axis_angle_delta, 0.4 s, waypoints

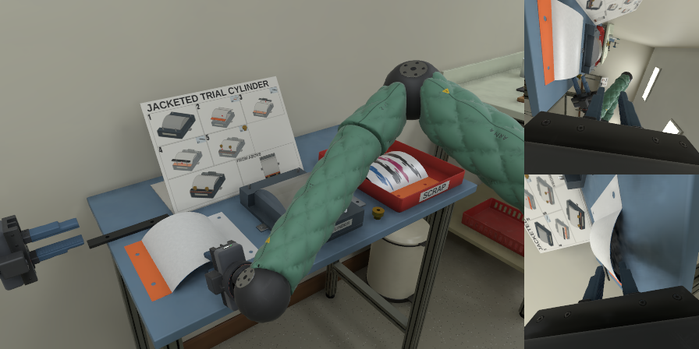R 704 73 50, 91 -8 -40, -40 4 -92, 26. L 800 288 171, -8 -100 0, 0 0 100, 26. Base. Camera 150 355 597, 70 -52 -49, -60 -80 -2

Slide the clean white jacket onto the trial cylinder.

right position: 2.0 -0.2 -1.1; rotation: 0.56 0.57 0.61 0.1
left position: 0.0 0.0 0.0
base: 0.0 0.0 0.0
